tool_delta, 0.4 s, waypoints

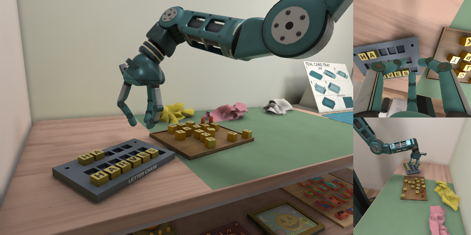R -75 160 540, -1 100 0, 96 1 27, 32, tips 0 -24 153, 21 12 152, -21 12 153. Camera 248, 1 26 96, 100 -6 0

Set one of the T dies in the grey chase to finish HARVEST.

R543586508500500474499t500501500i499500500m500500500
